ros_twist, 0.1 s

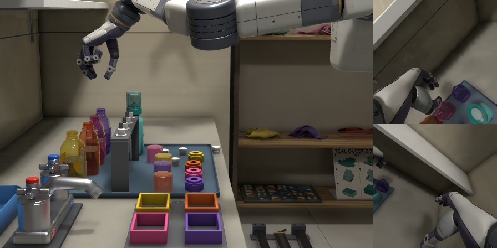R 569 -258 393, 0 0 -100, 100 0 0, 96, tips 15 -12 123, 21 106 124, 4 106 125, -13 107 122, -28 104 102. L 703 72 217, 2 0 -100, -100 7 -2, 24, tips 16 -29 123, 23 -68 124, 6 -69 124, -10 -40 65, -22 -39 59. Base. Camera 244 1483 377, 16 -97 -19, -99 -17 0

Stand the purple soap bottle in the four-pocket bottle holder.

right_twist: {linear: {x: 0.000, y: 0.000, z: 0.000}, angular: {x: 0.00, y: 0.00, z: 0.00}}
right_gripper: {position: 0.096}
right_thumb: {thumb_x: 0.000, thumb_y: 0.000, thumb_z: 0.000}
right_index: {index_x: 0.000, index_y: 0.000, index_z: 0.000}
right_middle: {middle_x: 0.000, middle_y: 0.000, middle_z: 0.000}
right_ring: {ring_x: 0.000, ring_y: 0.000, ring_z: 0.000}
right_little: {little_x: 0.000, little_y: 0.000, little_z: 0.000}
left_twist: {linear: {x: 0.018, y: -0.088, z: -0.155}, angular: {x: 0.01, y: 0.00, z: -0.06}}
left_gripper: {position: 0.037}
left_thumb: {thumb_x: 0.000, thumb_y: 0.000, thumb_z: 0.000}
left_index: {index_x: 0.000, index_y: 0.000, index_z: 0.000}
left_middle: {middle_x: 0.000, middle_y: 0.000, middle_z: 0.000}
left_ring: {ring_x: 0.000, ring_y: 0.000, ring_z: 0.000}
left_little: {little_x: 0.000, little_y: 0.000, little_z: 0.000}
cmd_vel: {linear: {x: 0.000, y: 0.000}, angular: {z: 0.00}}
